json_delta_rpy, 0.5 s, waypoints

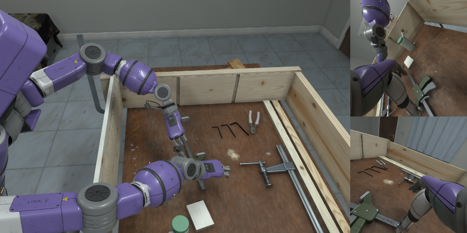R 719 85 107, 9 30 -95, 98 14 13, 96, tips 15 -12 123, 22 105 124, 4 106 125, -13 107 122. L 617 224 134, 34 2 -94, -6 100 0, 69, tips 15 12 123, 15 -101 125, 6 -43 74, -10 -40 66. Camera 535 -500 958, 6 73 -68, 100 -8 0

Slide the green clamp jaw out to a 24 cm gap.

{"done": true}
